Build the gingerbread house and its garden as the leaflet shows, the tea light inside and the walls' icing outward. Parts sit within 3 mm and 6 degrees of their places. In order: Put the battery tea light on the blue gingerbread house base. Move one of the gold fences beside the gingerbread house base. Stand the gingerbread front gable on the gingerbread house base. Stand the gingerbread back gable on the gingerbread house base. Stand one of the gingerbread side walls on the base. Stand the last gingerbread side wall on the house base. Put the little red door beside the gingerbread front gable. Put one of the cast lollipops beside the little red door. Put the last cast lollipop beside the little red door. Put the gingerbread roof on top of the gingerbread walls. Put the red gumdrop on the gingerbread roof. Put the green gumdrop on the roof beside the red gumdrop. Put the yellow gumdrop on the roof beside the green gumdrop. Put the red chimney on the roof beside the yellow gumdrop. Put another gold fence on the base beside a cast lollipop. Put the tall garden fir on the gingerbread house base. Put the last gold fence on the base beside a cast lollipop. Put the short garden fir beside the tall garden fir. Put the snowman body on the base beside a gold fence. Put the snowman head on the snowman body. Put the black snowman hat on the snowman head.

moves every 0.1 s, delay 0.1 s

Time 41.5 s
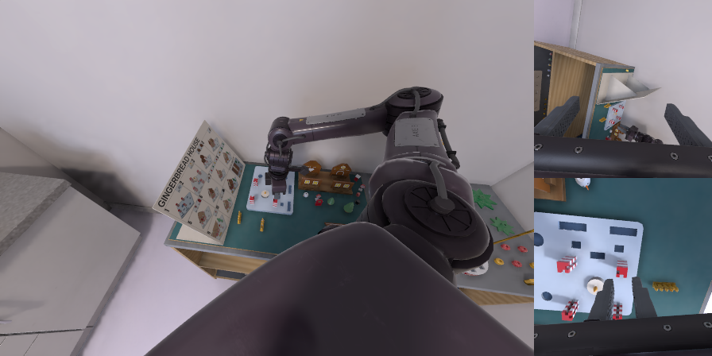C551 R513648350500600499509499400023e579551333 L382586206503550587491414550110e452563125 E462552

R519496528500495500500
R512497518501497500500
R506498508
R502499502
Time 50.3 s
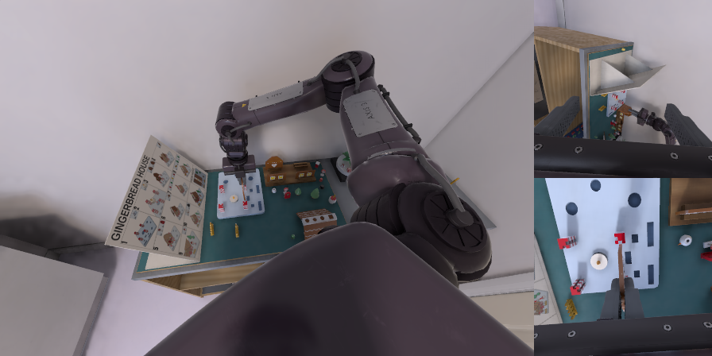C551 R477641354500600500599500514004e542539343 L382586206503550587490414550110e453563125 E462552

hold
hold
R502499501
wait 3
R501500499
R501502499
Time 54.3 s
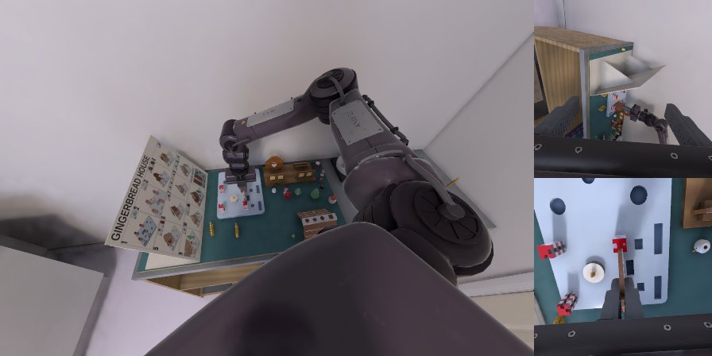C551 R476655354500600500599500514004e539547343 L382586206503550587490414550110e453563125 E462552

hold
hold
R502500499500500500510
R501500499500500500509
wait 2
R502498500
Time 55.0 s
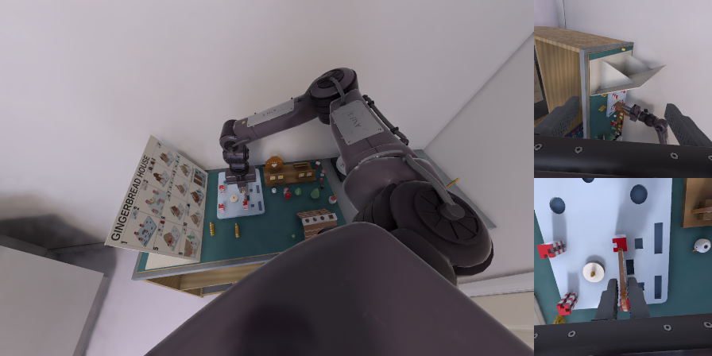C551 R476655354500600500599500514014e539547343 L382586206503550587490414550110e453563125 E462552

R502492500
R501485500
R503475502500498500500
R506467505500494500500
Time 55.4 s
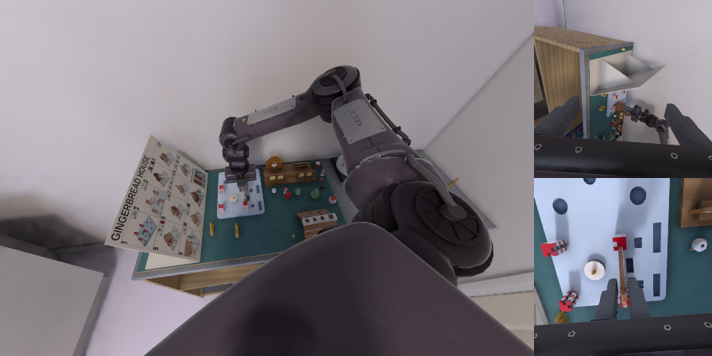C551 R476652354500600500599500514013e540545343 L382586206503550587490414550110e453563125 E462552

R511473511500487500500
R517484519500480500510
R521493524499474500500
R523498527499471500500
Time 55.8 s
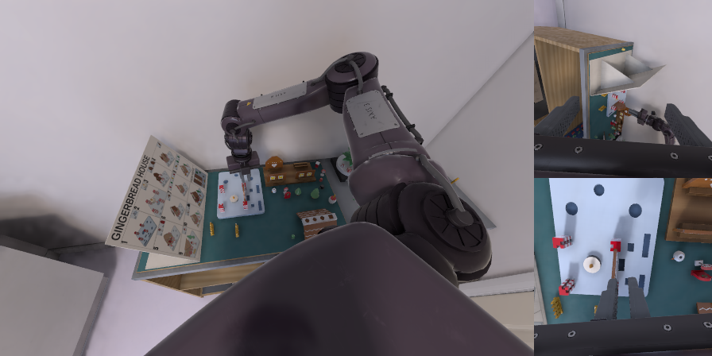C551 R482641361500600500593500537013e547539343 L382586206503550587490414550110e453563125 E462552

R524500528500470500500
R524500528501470500500e511501499
R523499528501470501500e510508500
R524500527500469500500e508506500
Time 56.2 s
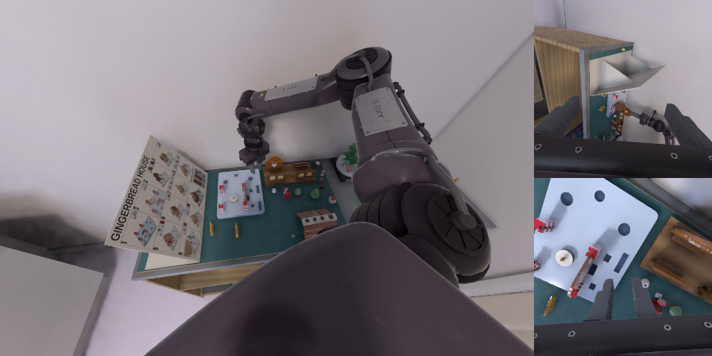C551 R490640372500600500571500571023e550538342 L382586206503550587490414550110e453563125 E462552

R524500527500469500500e505505500
R524500527500470500500e503504500
R524499528500470500500e502503500
R523500527501470500500e497506501
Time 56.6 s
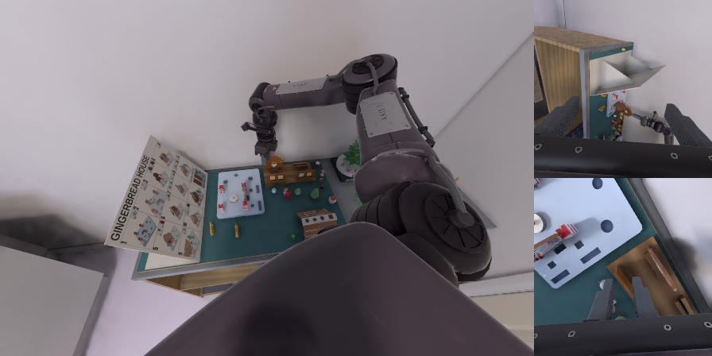C551 R502641386500600500525500597023e554541342 L382586206503550587490414550110e453563125 E462552

R520504523501474500500e497505501
R516507518500479500500e496509502
R510507511500487500500
R505507504500495500500
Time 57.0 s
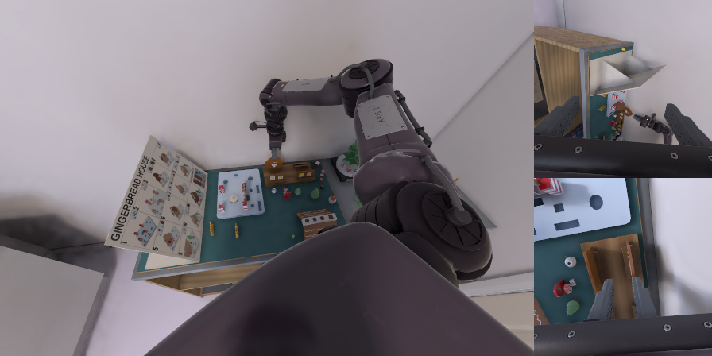C551 R509643395500600500492500600023e553544342 L382586206503550587490414550110e453563125 E462552

R502504500501498500500
hold
R501499499500500500500
hold
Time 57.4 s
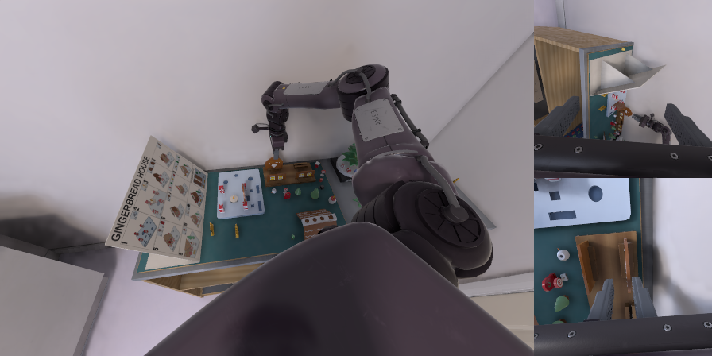C551 R510645396500600500486500599023e553545342 L382587206503550587490414550110e453563125 E462552

hold
R499503502
R498509504
R499518503
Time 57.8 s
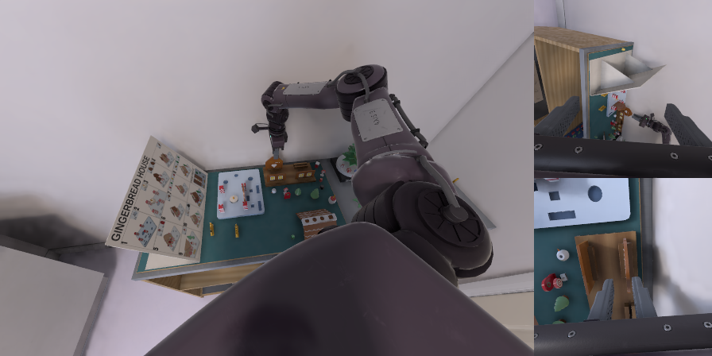C551 R510646397500600500486500599023e550546343 L382587206503550586491414550110e453563125 E462552

R500524502
R500519500
R501511499
R501504499
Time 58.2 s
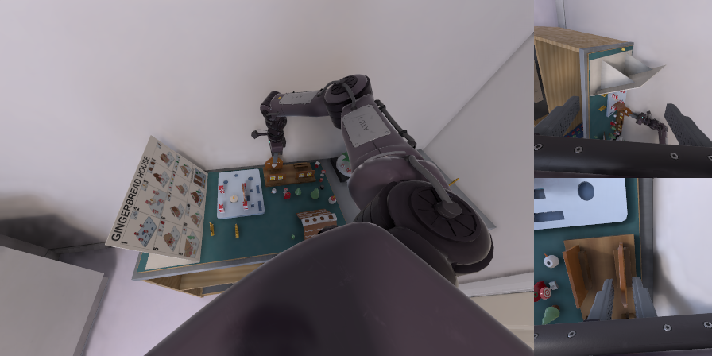C551 R510655398500600499486501599023e547551343 L382587206503550586490414550110e453563125 E462552

hold
hold
R501499500500500500477
hold
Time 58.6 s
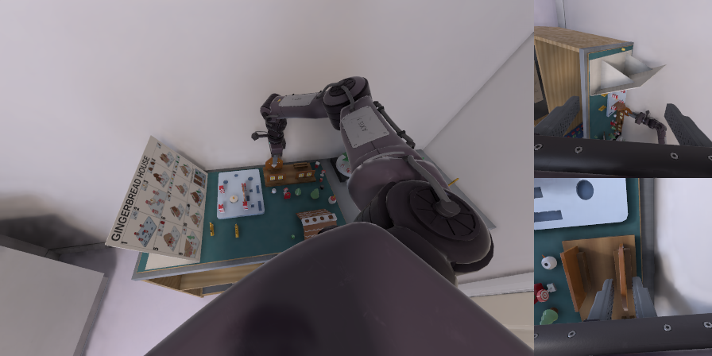C551 R510656398500600500486500599023e547551343 L382587206503550587490414550110e453563125 E462552

R501500499
hold
hold
hold
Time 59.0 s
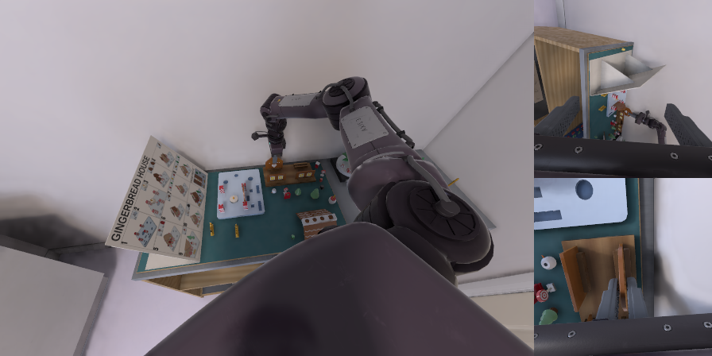C551 R510656398500600500486500599004e547551343 L382587206503550586490414550110e453563125 E462552

hold
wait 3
R500498499
hold
hold
